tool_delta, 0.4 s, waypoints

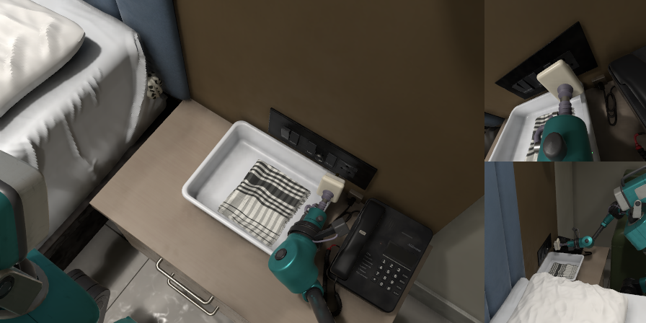R 176 882 363, 48 17 86, 79 33 -51, 0. Camera 1002, 0 90 45, 100 0 0

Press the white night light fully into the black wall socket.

R499505511494522502500
